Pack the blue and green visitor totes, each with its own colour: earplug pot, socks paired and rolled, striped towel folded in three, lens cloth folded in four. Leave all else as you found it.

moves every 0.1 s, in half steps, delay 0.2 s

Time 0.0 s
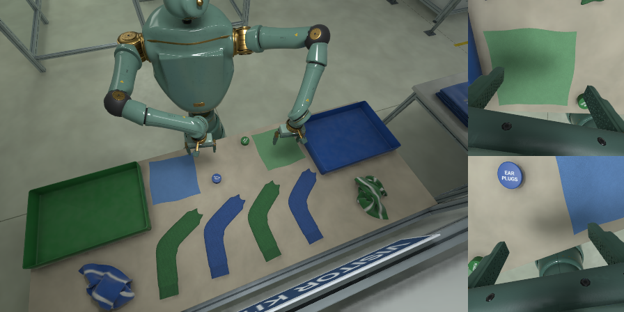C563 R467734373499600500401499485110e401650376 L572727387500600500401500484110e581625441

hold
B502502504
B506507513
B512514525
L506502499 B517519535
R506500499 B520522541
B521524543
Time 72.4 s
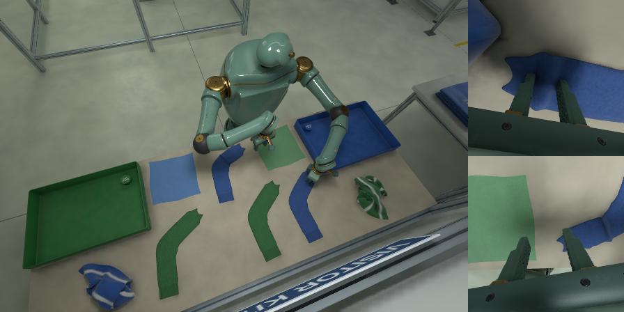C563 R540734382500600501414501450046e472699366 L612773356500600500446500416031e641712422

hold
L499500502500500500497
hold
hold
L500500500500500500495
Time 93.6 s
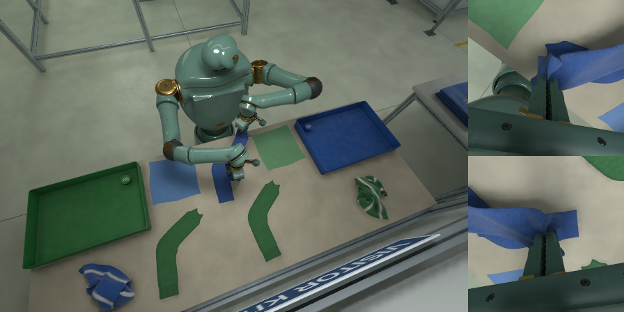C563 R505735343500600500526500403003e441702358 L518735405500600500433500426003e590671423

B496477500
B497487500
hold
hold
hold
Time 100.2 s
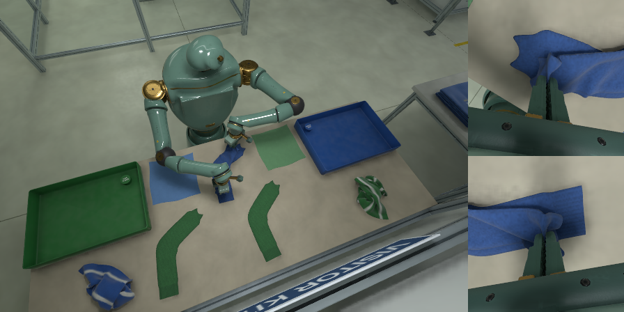C563 R493763336500600500524500403003e427724361 L507763399500600500432500427003e577693417

R501522498 L503524500
R501522498 L504524501
R501520498 L504520501
R500516500 L502514501
R500510500498502499500 L500510500
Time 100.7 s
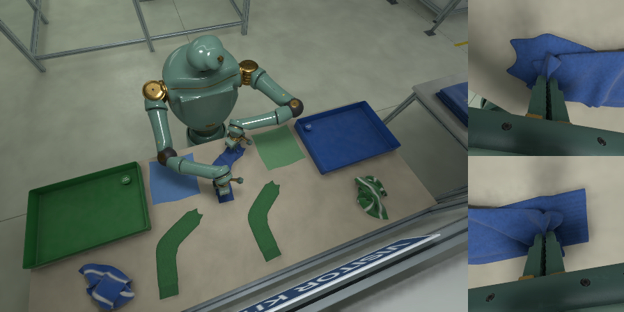C563 R493769336500600500524500403003e428727362 L508769399500600500432500427003e577697417

hold
hold
hold
R499492502 L499492502504502495500
R497482500 L499482502510502490500
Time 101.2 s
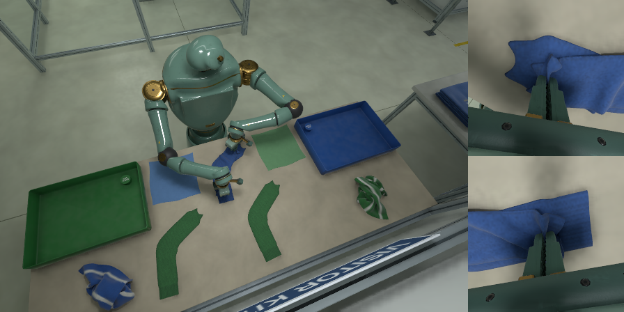C563 R494771336500600500524500403003e427729363 L508771399500600500432500427003e577699417

R497468500 L496470502517500485500
R497458500 L493460502520500480500
R494456501 L490456503524500478500
R489458501 L487458500525500477500
R483466502502500501500 L483464502525500477500e431464465
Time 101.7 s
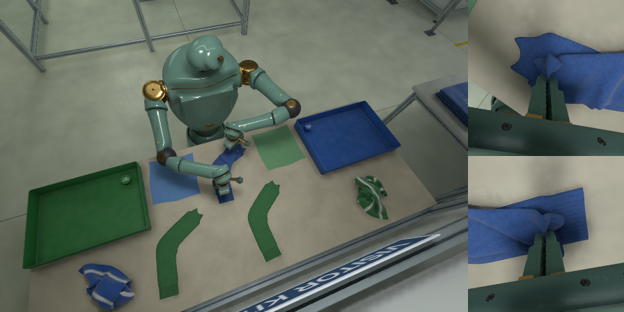C563 R493766336500600500524500403003e427725362 L508766399509599510432514428003e570691412

R480472503 L480470503525500477500e429470468
R480478503 L479478504523500480500
R482486504 L482486501519500482500
R488502503 L487500500513500487500
R492514501 L493514500
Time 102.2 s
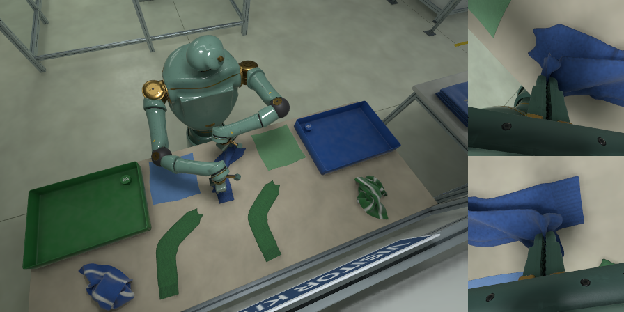C563 R489757336500600500524500403003e423720359 L504758399529591531438542434003e553681403

R496522499e500524507 L497524500
R499524502 L499526502500500500500
R499522502 L499522502
R500514500 L499514502
R500506500
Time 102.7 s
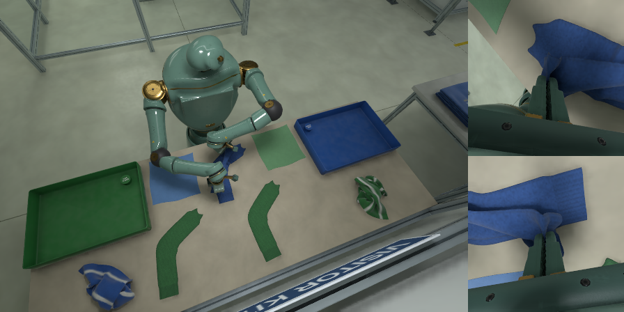C563 R487761336500600501524501403003e421723360 L502761399534587536441550437003e546683400

hold
hold
L500500500
hold
R499490502 L499492502
R499480502 L499480502498500503500
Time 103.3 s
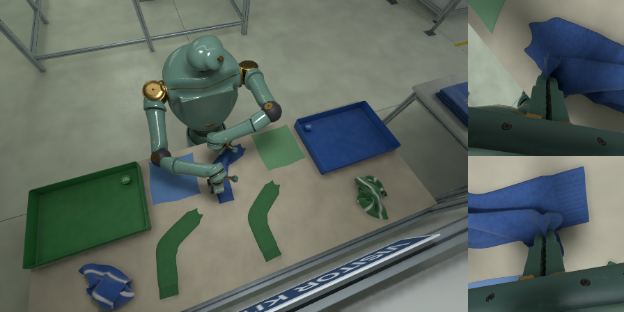C563 R487763336500600500524500403003e421725360 L502763399534587536441550436003e546685400

R499464502 L499464502495500504500
R500452503 L502452501494500505500
R502442501 L500444500492500507500e522462517
R502442501 L500442500494500508500e524466518
R500446503 L500446500494500508500e521466519
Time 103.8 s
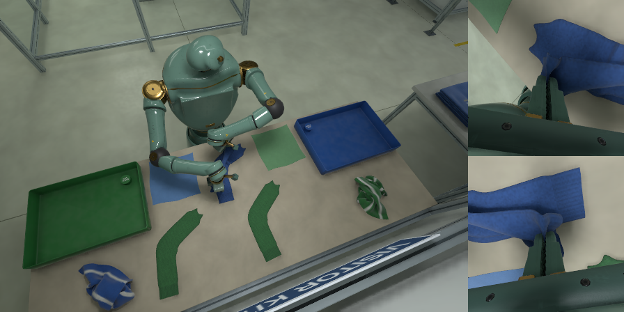C563 R487757336500600500524500403003e421720358 L502757399532589533440546435003e548679402

R499452502 L500452500494500505500e517466518
R499472502 L500472500495500504500e513486510
R500498500 L500498500498500503500e510504503
R502520501 L502522501
R502528501 L500530500
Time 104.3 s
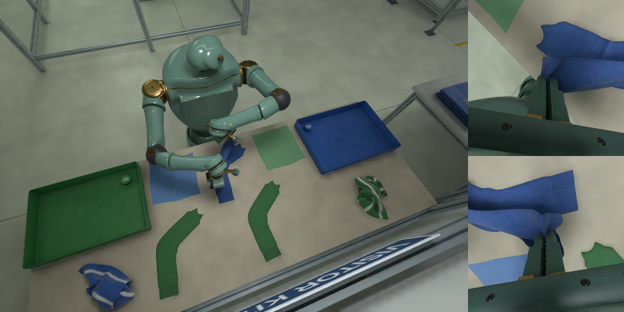C563 R487744336500600500524500403003e421710356 L502744399526592527437538432003e553672406

R499532502 L499532502
R499534502 L499534502
R499530502 L500530500
R499522502 L502522501
R500510500 L499510502
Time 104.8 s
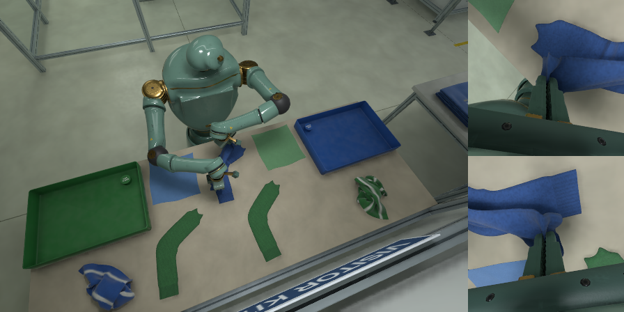C563 R487751336500600500524500403003e421716357 L502752399526593528437538432003e554677404

L499504502
hold
R499500502
hold
hold
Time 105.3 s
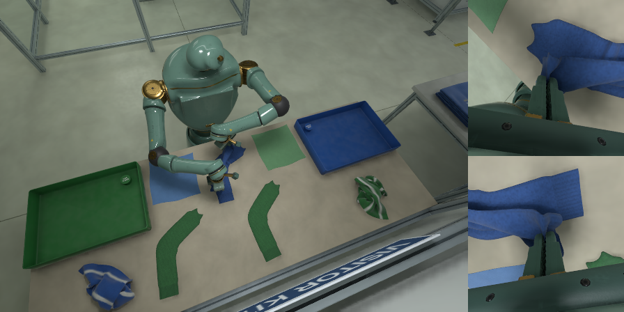C563 R487755336500600500524500403003e421718358 L502755399525593528437538432003e554679404

hold
R502502501 L502502501502500497500
R502506501 L504506501505500494500
R501514498e504518505 L506512502510500490500
R501518498 L507518500514500488500
R501522498 L510520500515500487500
R501520498 L510520500514500485500
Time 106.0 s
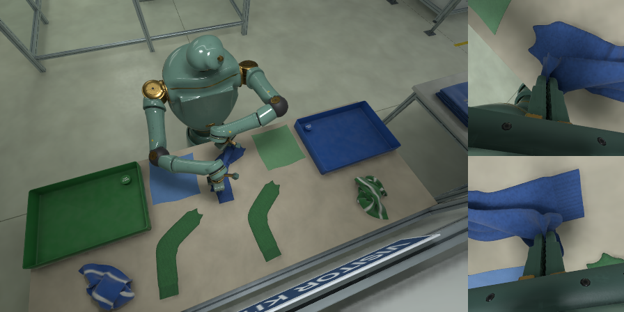C563 R487756336500600500524500403003e421720358 L503756399529591531438542434003e552680403

R506520499 L512518501513502487500
R510520500 L514518501511502489500
R514518501 L517518501510500490500
R514516501 L519518502509500492500
R513516503 L517516501508500493500
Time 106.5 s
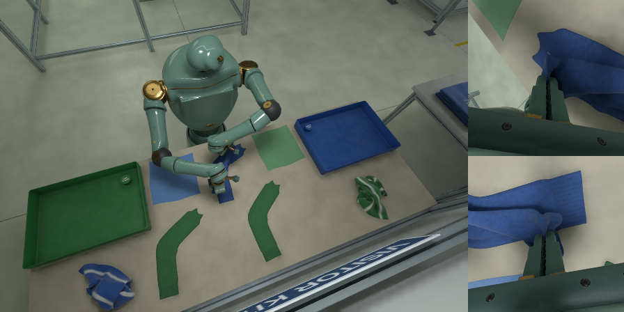C563 R489762336500600501524501403003e423724360 L506762399539582542444557440003e545683400

R512516501 L513514500505500494500
R511514499 L508514499
R511514499 L503514500501500498500
R510514500 L500512500e501518498
R508514499 L498512499
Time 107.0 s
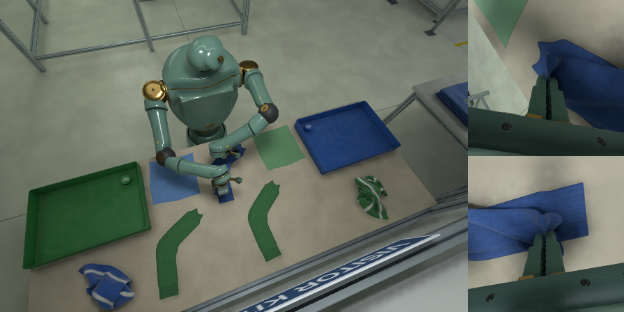C563 R492767335500600500524501403003e426726362 L510766399544577546447564444003e543686399

R507512498 L498512499
R507512498 L498510499
R506510499 L498508499
R504506501
L499502502
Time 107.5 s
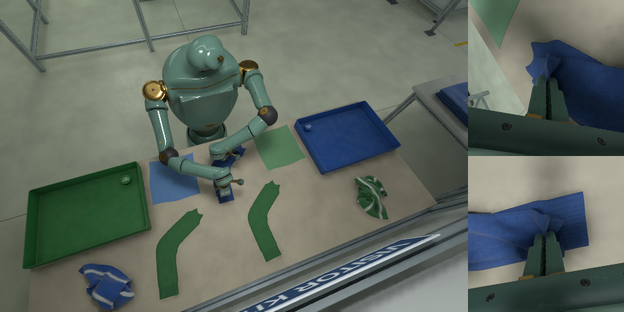C563 R494770335500600500524500403003e429728363 L510769398544577547447564444003e543690398

R500500500
hold
hold
R500498500500500500490 L500500500494500505490
L500502500487500510500
L502502501482500517500
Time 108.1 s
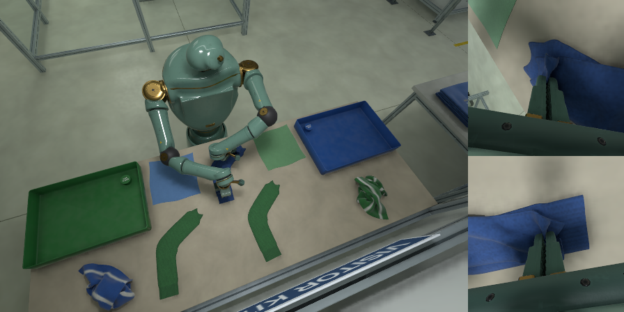C563 R495771335500600500524500403003e430728364 L509770398544577547447564444003e543691398

L500502503480500520500
L500502503479500521500
L502502501479500521500
L500502500477498520500e558514527
L500502500477498520500
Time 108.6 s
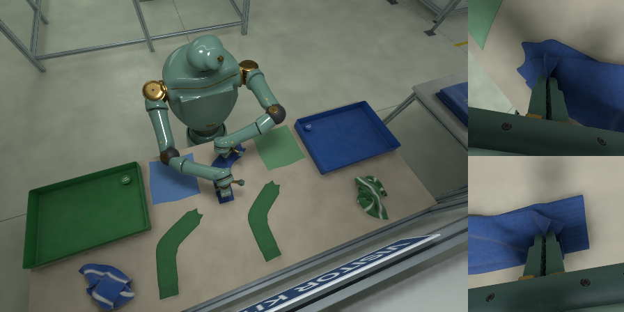C563 R495771335500600500524500403003e430728364 L510771398532589534439546436003e554691402

L500502500477500520500
L500502500479500521500
L500500500479500521500
R499500502 L502500501478500519500
L500500500479500517500
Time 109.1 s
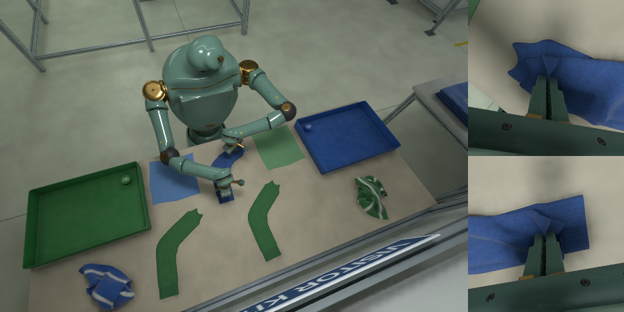C563 R495771335500600500524500403003e430728364 L509771398514598515433521428003e568694410

R499502502500500500509 L499502502483500515509
R500504500 L500504503
R501504498500500500514 L502504501498500503514
R501502496500500500506 L503502502500500500506
R502500494500500500491 L504500505500500500497
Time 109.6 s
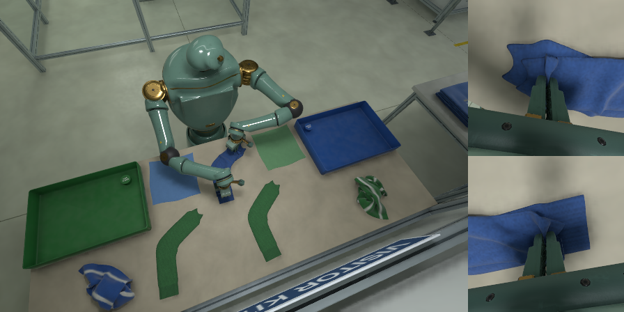C563 R495772335500600500524500403004e430728364 L509772398500600500432500427004e577698417

R502498494498500499508 L505500506
R502500494498500499517 L505500506500500500509
R500500493 L505500506
R502498494500500500508 L505498506500500500507
R503498492 L507498508
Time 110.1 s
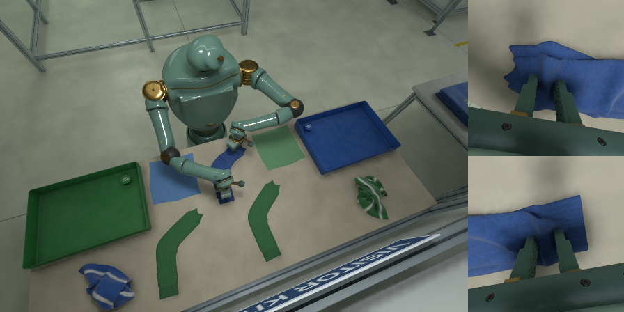C563 R495772333500600500524500403025e431728364 L511772399500600500432500427023e578699418

R503500492500500500505 L505500506500500500505
R500500493 L504500505
R499498494 L504500505
hold
hold
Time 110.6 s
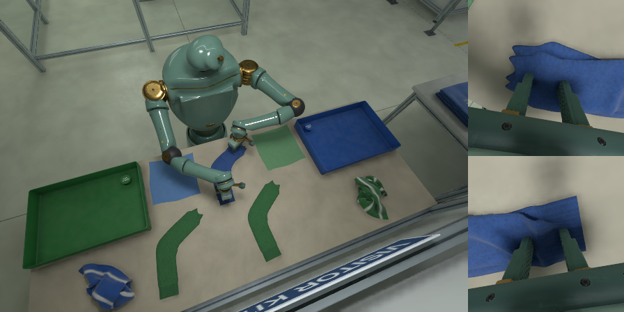C563 R496772331500600500524500403038e432727364 L512772400500600500432500427035e580699420

hold
R500490500 L499490502
R499480502 L499478502
R499464502 L500464503500502500500
R499454504500502500500 L503452502500504500500
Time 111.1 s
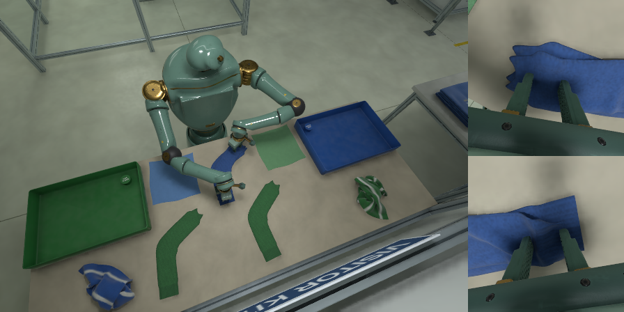C563 R496772330500600500524500403038e433727364 L512772401500600500432500427035e580698420

R500450507500506500500 L514450505500510500500e517472518
R497456513500508500500 L524454508500516500500
R498464519500512500500e495486494 L535464510500522500500
R497470523500514500500 L543470513500528500500
R498476526502516501500 L548474517500532500500
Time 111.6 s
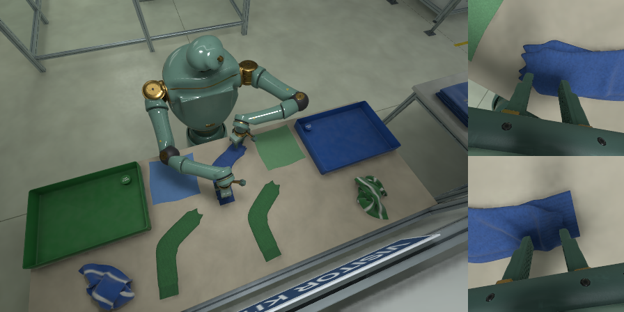C563 R496761332500600500521500402038e431722361 L515761402500600500427500432035e583691424

R498478526502516501500 L551476516500532500500
R498478526500516500500 L552476515500532500500
R498478526500516500500 L552474515501532498500
R498478526502518501500 L551474516501534498500
R498478526502516501500 L549476515498534499500
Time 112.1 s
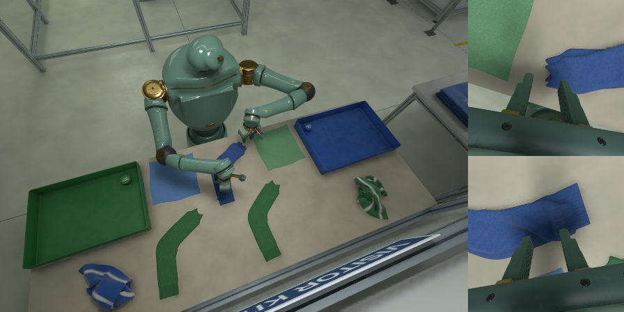C563 R495755338500600500507500400038e428718360 L527754405499600500411499454035e592690438

R496478525500516500500 L549476515500532500500
R495478526500516500500 L549476515500532500500
R496478528500518500500 L549476515500532500500
R500480530502518501504 L549478515498532499500
R503484532502518501500 L546480515496532499500
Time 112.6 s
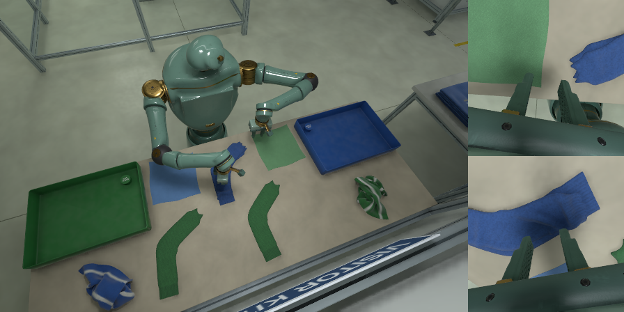C563 R494749345500600499492499400038e426712357 L541747409499600500402499482035e599689454

R505488536500518500503 L542484514493532502500
R508492542500518500500e504490498 L537488514489532504500
R510494546500518500500e508492499 L535492514486532505500
R512494547502520501500e512490501 L535494514485534506500
R512494547502520501503e512486501 L535492514485534506500
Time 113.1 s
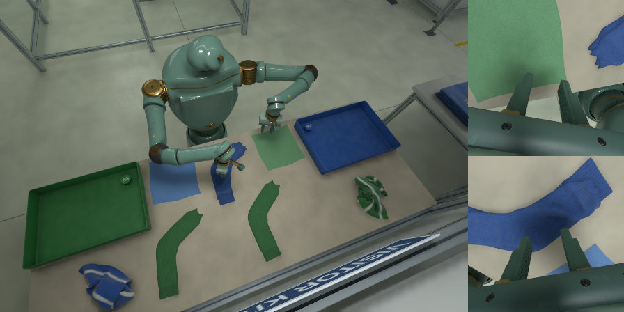C563 R495746353500600499475499403041e425707356 L552743412497600495401497512035e601692470

R512496550500520500500 L533492516485534506500
R513496548500520500504 L532492514487532507500
R512496547501520498500 L532492514487532507500
R512496547501520498500 L532492514484534508500
R512496547500520500500 L531492516484534508500
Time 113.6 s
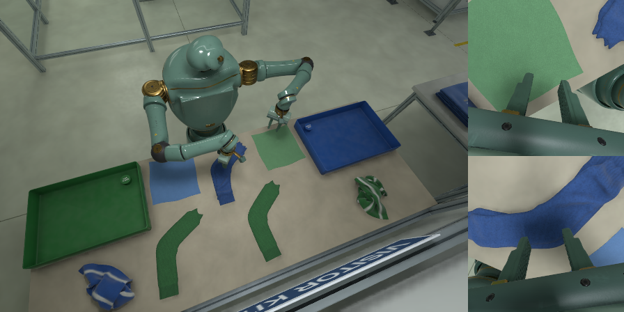C563 R499745366500600499458499409045e429704357 L561741416487598485409495541035e600695489

R513494548500520500503 L533492516485532506500
R512496547500520500500 L533492516485532506500
R512496547502520501500 L532492514485534506500
R510496543502518501500e522490507 L529492515487532507500
R510496540501516498500 L526494512488528506500
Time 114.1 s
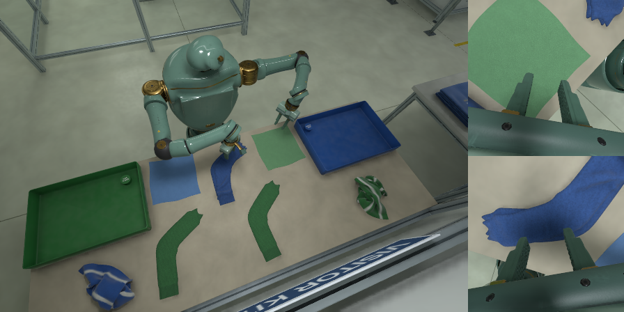C563 R502744378500600499442500418048e433699358 L570739420475594478425496567035e596697503

R507498530501512498500 L520494510492520504500
R505498519500508500505 L512496507494514501500
R501498511 L506498505
R499498504500502500497 L502498501499502502500
hold
